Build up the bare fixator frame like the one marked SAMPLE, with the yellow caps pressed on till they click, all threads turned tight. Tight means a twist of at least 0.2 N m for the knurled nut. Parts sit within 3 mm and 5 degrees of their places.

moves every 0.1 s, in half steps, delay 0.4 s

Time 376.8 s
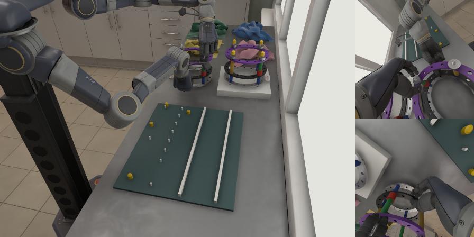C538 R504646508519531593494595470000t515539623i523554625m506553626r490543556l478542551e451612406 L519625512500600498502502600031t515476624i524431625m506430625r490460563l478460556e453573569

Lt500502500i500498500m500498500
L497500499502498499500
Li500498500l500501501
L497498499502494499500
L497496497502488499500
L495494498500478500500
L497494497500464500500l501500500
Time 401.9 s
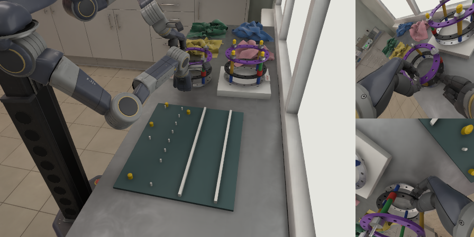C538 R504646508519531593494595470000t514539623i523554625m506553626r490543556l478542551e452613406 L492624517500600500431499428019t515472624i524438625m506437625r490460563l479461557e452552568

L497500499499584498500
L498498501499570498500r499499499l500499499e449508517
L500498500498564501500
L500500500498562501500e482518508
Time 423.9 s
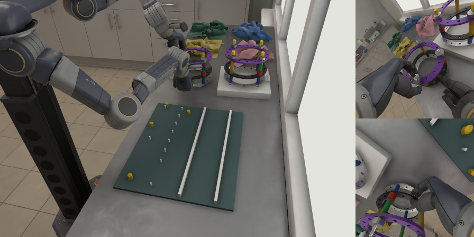C538 R504646508519531593494595470000t515539623i523554625m506553626r490543556l478542551e451613406 L492624517500600500449500414036t515478624i524428626m507428625r490460566l478461560e455553565

Lt500496500i500507500m500505500
Lt500499500i500507499m500505500
Li499503499m499500500
Lt500494498i499504498m499501499l501500499
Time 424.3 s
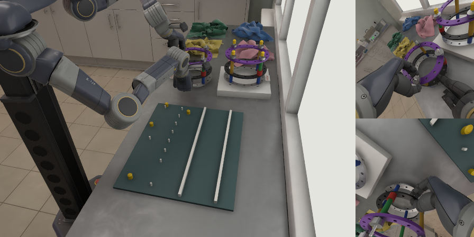C538 R504646508519531593494595470000t515539623i523554625m506553626r490543556l478542551e451613406 L492624517500600500449500414025t515473624i524435626m507433625r490460566l478461560e455553565

Lt501491498i499504499m500502499r500500497l501500497
Li499505499m500503499
L497498499500524500500t500493499r500500497
L497498499500566500500r500500497l500500497
L497498499499596498500e420508568
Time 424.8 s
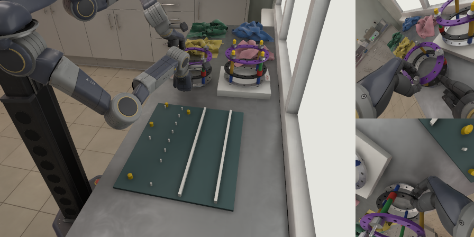C538 R504646508519531593494595470000t514539623i523554625m506553626r490543556l478542551e451613406 L492624517500600500449500414020t515472624i524438626m506436625r490460565l479461559e455553565

L497498499499604498500
L498498501499602498500r500499498l500499499e392494563
L497498499500598500500
L497498499500590500500e417478529
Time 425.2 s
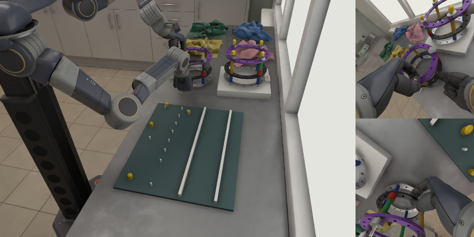C538 R504646508519531593494595470000t515539623i523554625m506553626r490543556l478542551e451613406 L492624517499600500424499435019t515472625i524438626m506437625r490460561l479461555e451552570

L499498498499578498500r499499499l500499499
L499498498499566498500e459508515
L500498500499562498500t499495498m500501499r500499499
L500498500499562498500r500499500e481532512
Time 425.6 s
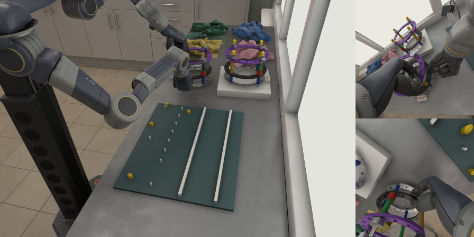C538 R504646508519531593494595470000t514539623i523554625m506553626r490543556l478542551e451613406 L491624517499600500400499505019t516472625i524438626m506437625r490460559l479460554e429552583

L500498500500562500500m500501500l501500501e494562511
L500498500500562500500t499494499
L497498499500570500500t499493499m500501500
L497498499500584500500
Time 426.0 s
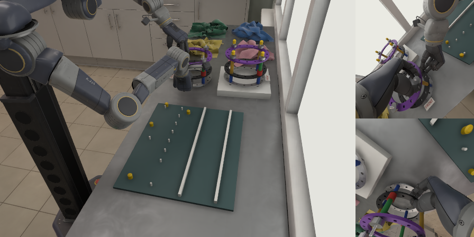C538 R504646508519531593494595470000t515539623i523554625m506553626r490543556l478542551e451613406 L492624517500600500415500553019t516472624i524438626m506437625r490459558l478459553e419551587

L499500498500594500500l500500499e559548481
L499500498502602499500t498494498
L499498498502606499500e593518458
L499498498501606502500
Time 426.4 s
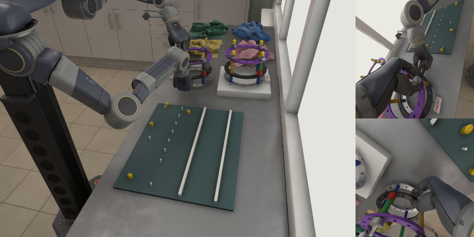C538 R504646508519531593494595470000t515539623i523554625m506553626r490543556l478542551e451613406 L492624517500600500452500588019t516472624i524438626m506437625r490458559l479459554e419565588

L498498496503608501500e595492442
L497498497502608499500
L497498497503608501500e584474432
Re501500502 L497498497503608501500e576434429
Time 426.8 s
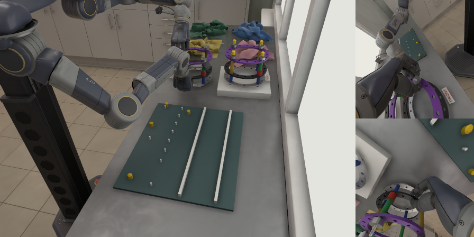C538 R504646508519531593494595470000t515539623i523554625m506553626r490543556l478542551e451613406 L492624517501600499526500597019t516471624i524437626m506437625r490458559l478459553e434573582

L498498496503594501500e556426437
L499496498502552499500
L497496499502518499500
hold
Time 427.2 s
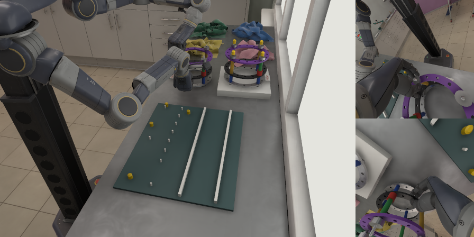C538 R504646508519531593494595470000t515539623i523554625m506553626r490543556l478542551e451613406 L492624517500600499588500548019t516471624i524438626m506437625r490458559l478459553e452570570

L497498499
hold
hold
Le502516499
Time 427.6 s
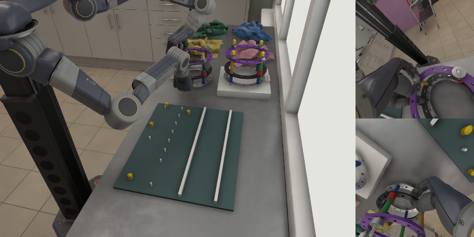C538 R504646507519531593494595470000t515539623i523554625m506553626r490543556l478542551e451613406 L492624517500600499599500516019t515471624i524437626m506437625r490458559l478459553e459561562

Le504528498
Lt499496499m500502499r500500499e502530499
L497498499502498499500t500499500i500502500m500501500r500500499
Lt500501500i500499500m500499500r500500501
L499494498500494500500t500502500i500498500m500498500r500500501
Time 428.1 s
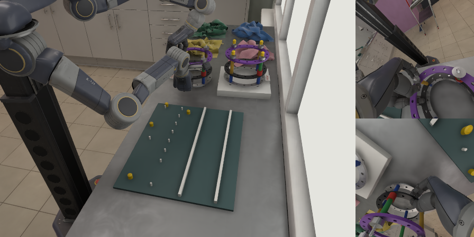C538 R504646508519531593494595470000t515539623i523554625m506553626r490543556l478542551e451613406 L492624517500600499599500516019t515471624i524437626m506437625r490458559l478459553e459562562

L499492498500488500500t500503500i500497500m500496500
L497488499500478500500t500504500i500496500m500496500
L497484497500466500500t500505500i499491499m500494500r500500502l500501502
L495488498500438500500i499493499r500501505l501502503
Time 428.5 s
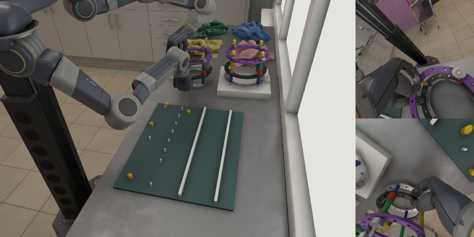C538 R504646508519531593494595470000t515539623i523554625m506553626r490543556l478542551e451613406 L492624517500600500599500517020t515472624i524437627m506436625r490458558l478459553e459566563

L496496500500410500500i499496499l501502503e448510552
Re503494501 L496500500500396500500i500500499r500501504l501501503
L497498499500392500500i500501500r500500502l500500502
L497498499499392498500r500500502l500500502
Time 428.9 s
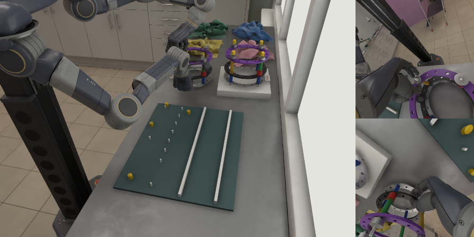C538 R504646508519531593494595470000t515539623i523554625m506553626r490543556l478542551e451613406 L492622517500600500594500533030t515476624i524431626m506431625r490458559l478459553e457566565

L497498497499392498500e410500549
L497498497500392500500l500500502e415478540
L497500499500396500500e425456528
L497500497499410498500
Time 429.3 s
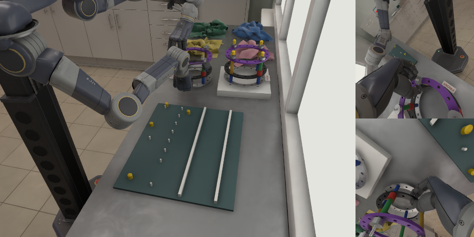C538 R504646508519531593494595470000t515539623i523554625m506553626r490543556l478542551e451613406 L492622517500600500547500588035t515478624i524428625m506428625r490460565l479461557e443568578

L497498497499424498500e464428502
L497498499500430500500e479428496
L497500497500434500500e492452492
L496500495500438500500e497482499
